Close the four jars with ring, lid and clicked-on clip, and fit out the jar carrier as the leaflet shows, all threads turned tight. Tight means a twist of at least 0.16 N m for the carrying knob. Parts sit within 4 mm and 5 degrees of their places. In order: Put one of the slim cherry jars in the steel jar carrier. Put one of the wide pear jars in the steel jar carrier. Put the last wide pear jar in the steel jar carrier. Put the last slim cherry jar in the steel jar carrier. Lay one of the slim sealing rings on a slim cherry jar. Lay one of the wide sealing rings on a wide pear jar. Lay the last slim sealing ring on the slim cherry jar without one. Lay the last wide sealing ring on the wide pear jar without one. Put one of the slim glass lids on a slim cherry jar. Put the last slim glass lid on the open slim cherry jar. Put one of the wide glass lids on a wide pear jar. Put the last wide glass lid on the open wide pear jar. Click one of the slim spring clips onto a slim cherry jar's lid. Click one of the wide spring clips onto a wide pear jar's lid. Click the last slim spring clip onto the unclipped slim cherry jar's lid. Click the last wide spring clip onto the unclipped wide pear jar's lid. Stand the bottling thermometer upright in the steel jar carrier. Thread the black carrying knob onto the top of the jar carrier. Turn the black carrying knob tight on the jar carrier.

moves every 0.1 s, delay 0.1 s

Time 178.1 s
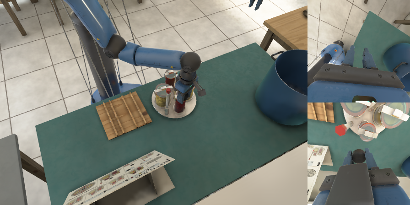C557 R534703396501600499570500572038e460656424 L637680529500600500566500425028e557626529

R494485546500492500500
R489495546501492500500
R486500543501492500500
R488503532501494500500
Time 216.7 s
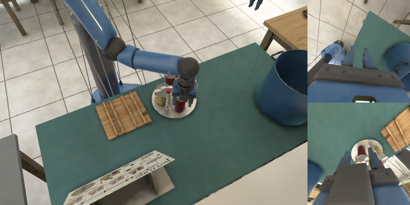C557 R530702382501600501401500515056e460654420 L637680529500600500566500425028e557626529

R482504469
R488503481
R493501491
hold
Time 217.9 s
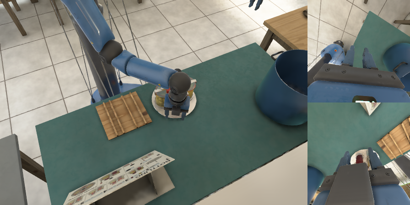C557 R523704369500600501401500515056e457654414 L637680529500600500566500425028e557626529

hold
hold
hold
hold
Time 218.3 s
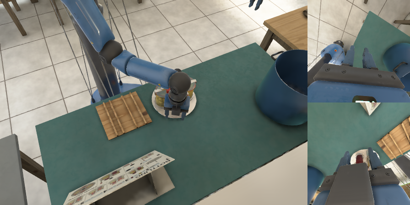C557 R523704369500600501401500515056e457654414 L637680529500600500566500425028e557626529

done
